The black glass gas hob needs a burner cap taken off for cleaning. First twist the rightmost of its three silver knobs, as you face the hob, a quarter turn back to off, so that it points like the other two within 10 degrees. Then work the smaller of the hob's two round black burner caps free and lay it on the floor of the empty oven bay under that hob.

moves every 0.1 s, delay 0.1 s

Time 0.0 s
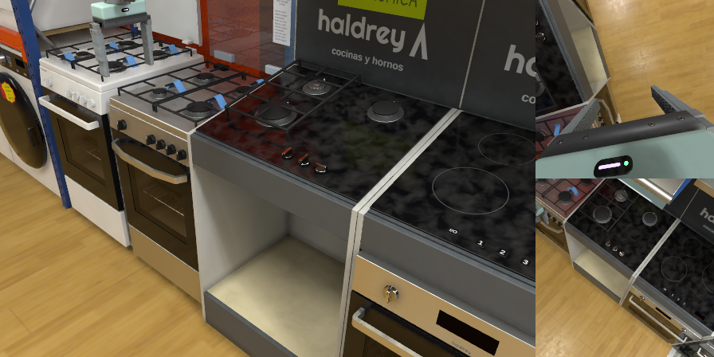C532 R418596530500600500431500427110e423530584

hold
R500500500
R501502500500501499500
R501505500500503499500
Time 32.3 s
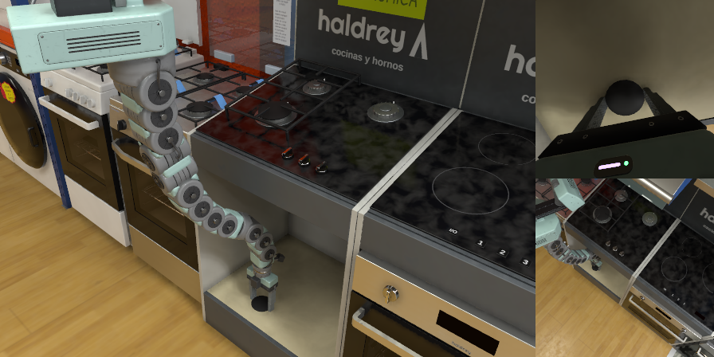C532 R498834574500600500574500433079e465722550

hold
hold
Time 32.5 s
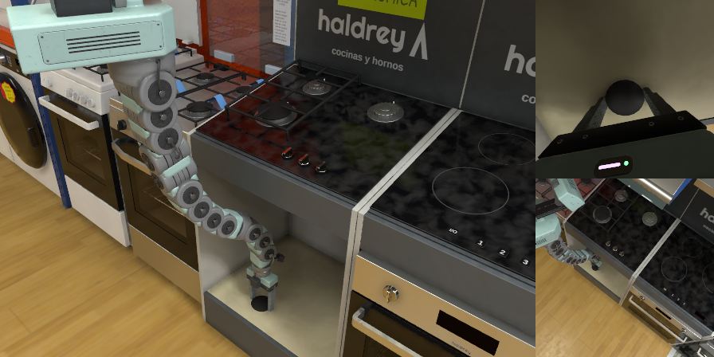C532 R498834574500600500574500433079e465722550

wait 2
R499500500500500500517
R499499500
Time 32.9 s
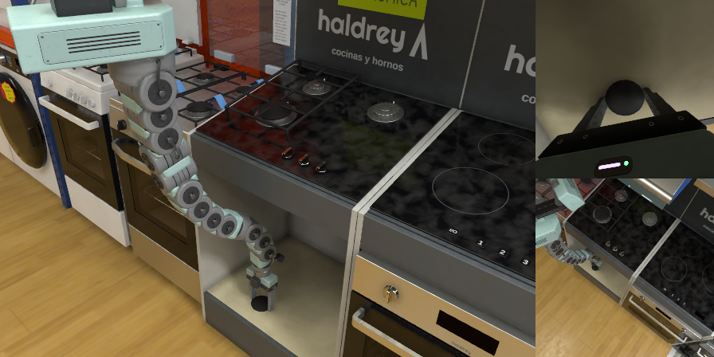C532 R498834574500600500574500433079e465722550

R500492500
R500482499
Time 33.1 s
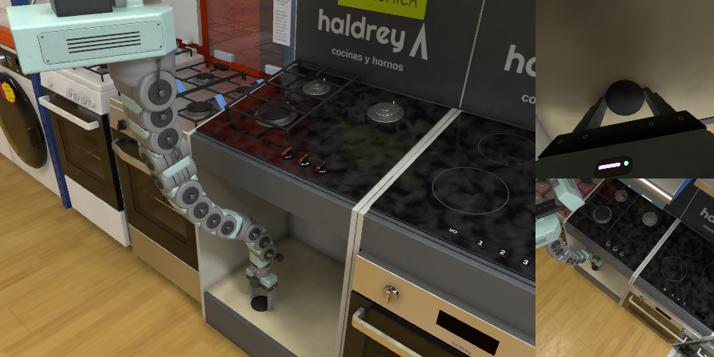C532 R497833574500600500574500433086e464722549

R496474494
R488471487
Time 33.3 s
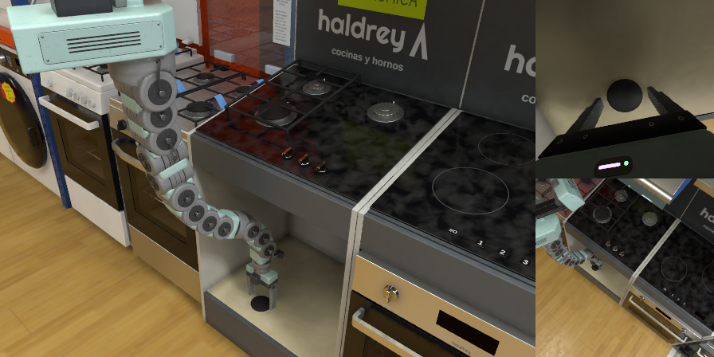C532 R497825573500600500574500433096e460722545

R478476476
R470484467
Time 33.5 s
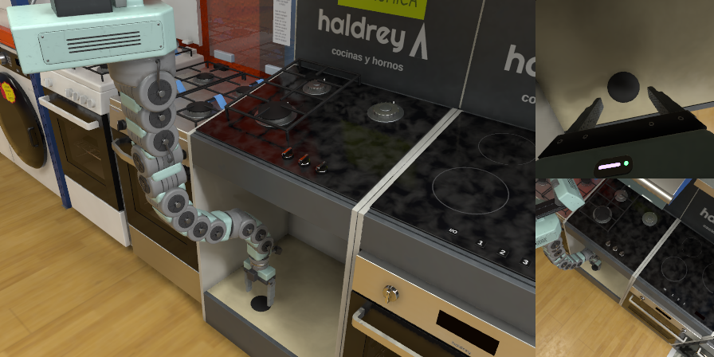C532 R493821569500600500574500433096e454722539

R465489461
R464490462
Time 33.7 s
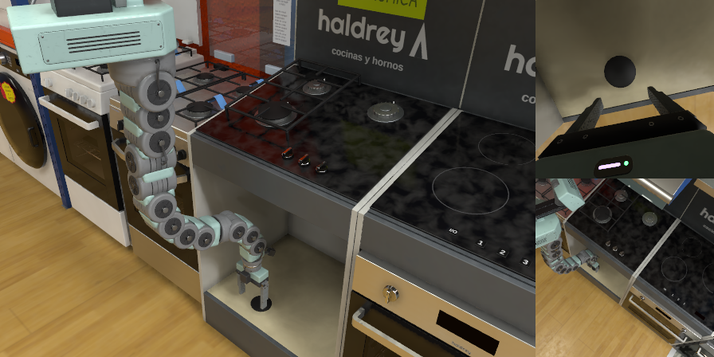C532 R486818561500600500574500433096e446722530

R465491463
R466491464
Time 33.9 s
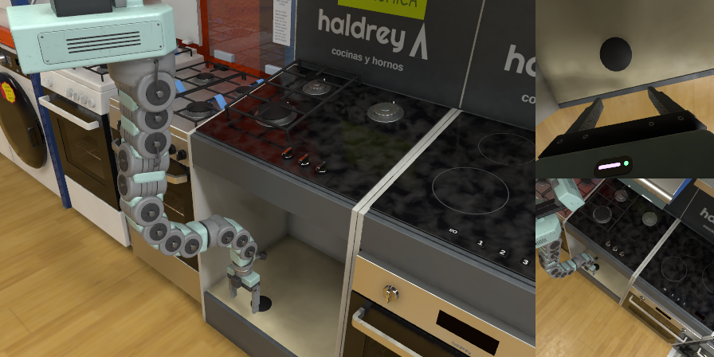C532 R479816553500600500574500433096e438721522

R472492470
R477494475
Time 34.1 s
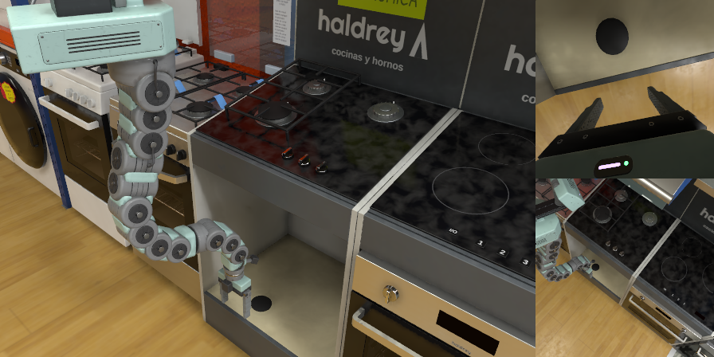C532 R473814546500600500574500433096e431720516

R484495483
R489497488
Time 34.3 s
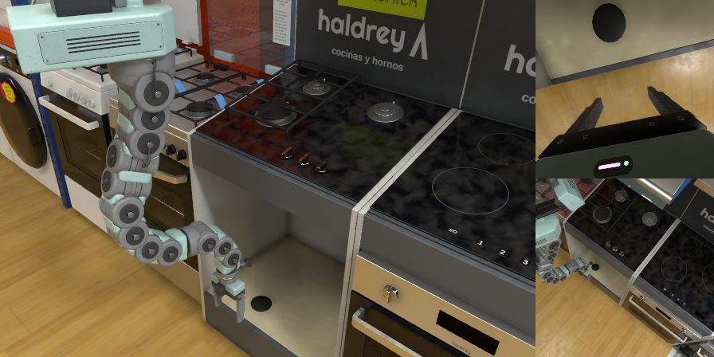C532 R469813542500600500574500433096e428718512

R494498494
R497499498
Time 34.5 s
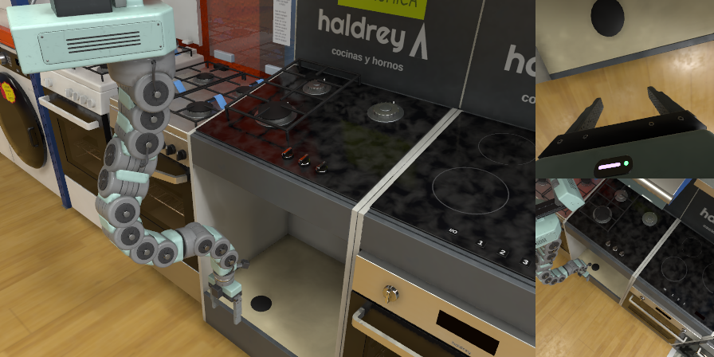C532 R467813541500600500574500433096e426718511

hold
hold
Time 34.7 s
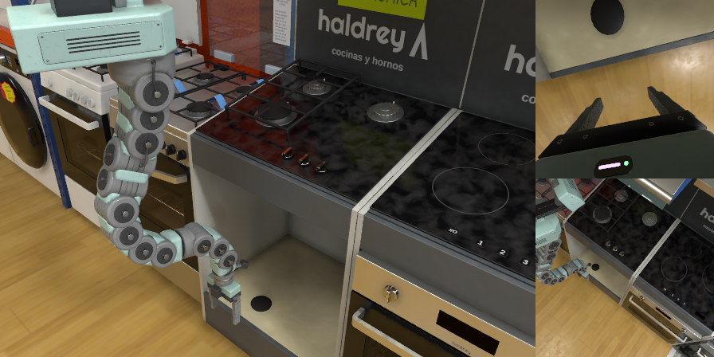C532 R467813541500600500574500433096e426718511

hold
hold
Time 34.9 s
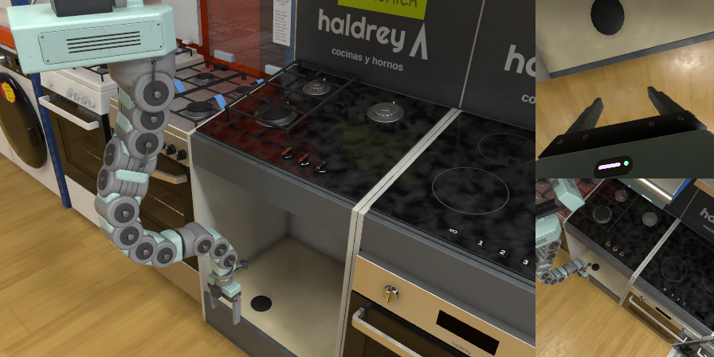C532 R467813541500600500574500433096e426718511

hold
hold
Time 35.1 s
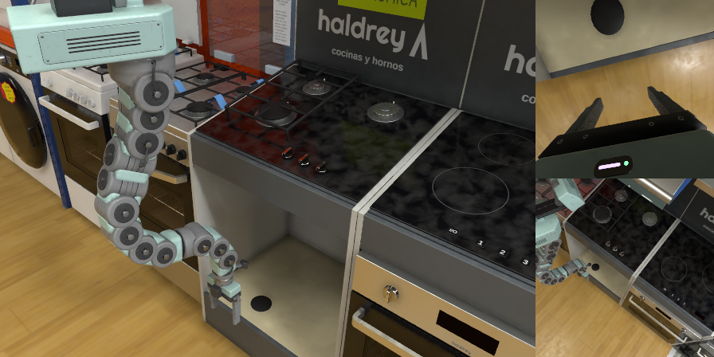C532 R467813541500600500574500433096e426718511

hold
hold
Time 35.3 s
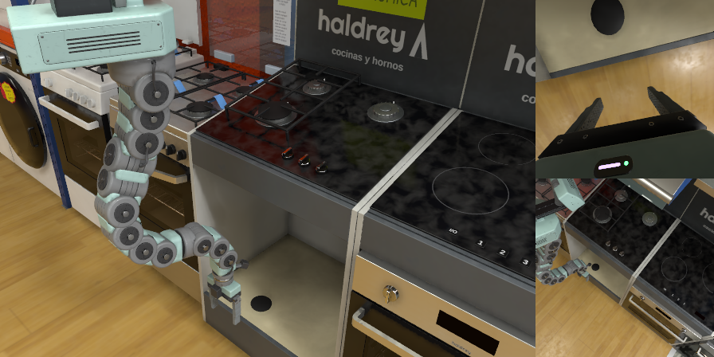C532 R467813541500600500574500433096e426718511

hold
hold
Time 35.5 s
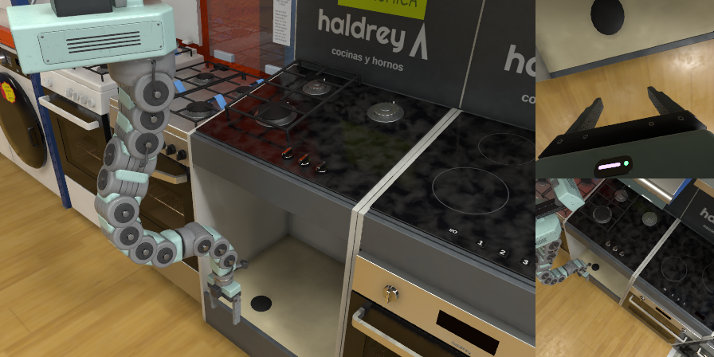C532 R467813541500600500574500433096e426718511

done
